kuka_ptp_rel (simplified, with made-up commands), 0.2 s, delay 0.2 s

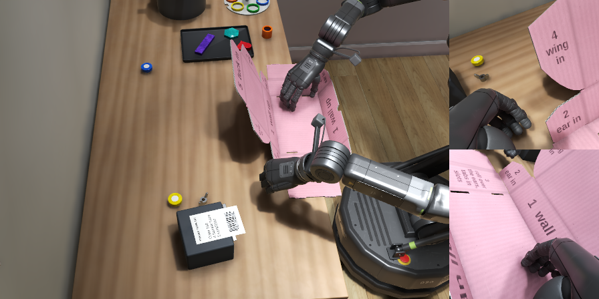R joints 48 36 -55 110 42 -70 24, 478 -83 817, 1 1 -100, 82 58 2, 72, tips 15 3 124, 21 90 126, 4 89 125, -12 91 122, -28 92 108. L joints 66 47 -63 82 78 -57 29, 585 213 855, -17 -39 -91, -98 13 13, 32, tips 15 -23 125, 21 -70 126, 4 -70 126, -13 -71 122, -28 -72 109. Torso joints 257. Base. Camera 783 905 1836, -5 -62 -78, -100 7 0

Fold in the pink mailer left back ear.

R: GRIP(74.1)
L: PTP_REL {A1 -0.32, A2 -1.97, A3 -0.79, A4 1.13, A5 -2.97, A6 0.43, A7 3.63}
